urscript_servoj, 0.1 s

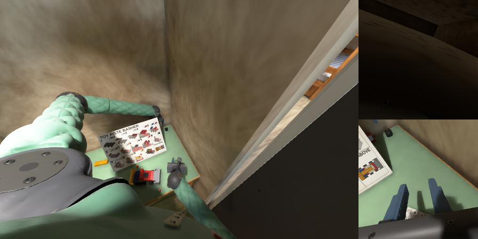R joints 5 11 -67 107 -34 -59 54, 487 228 97, 76 35 -54, 41 -91 -2, 35. L joints 61 62 -97 87 68 -57 92, 719 545 69, 6 10 -99, 84 -54 0, 110. Torso joints 903. Base. Head 25 45. Camera 134 42 914, 64 30 -71, 42 -91 0
servoj([0.0876, 0.1892, -1.1633, 1.8743, -0.5921, -1.0249, 0.9411]) # right
rq_move(175) # right
servoj([1.0704, 1.0735, -1.6940, 1.5176, 1.1882, -1.0012, 1.6027]) # left
rq_move(1) # left
set_torso([0.903])
set_base([0.000, 0.000, 0.0000])
set_head([0.4366, 0.7855])

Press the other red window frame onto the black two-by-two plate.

servoj([1.0700, 1.0725, -1.6936, 1.5169, 1.1867, -0.9999, 1.6031]) # left
set_head([0.4345, 0.7848])
